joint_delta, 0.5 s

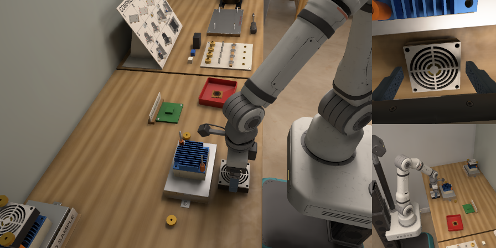R joints -38 7 133 -1 40 36, 337 216 39, 1 -1 -100, 6 -100 1, 98. Torso joints 360. Camera 324 642 650, 22 -67 -71, -96 -26 -6

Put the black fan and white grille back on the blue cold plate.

R500522511499466501500
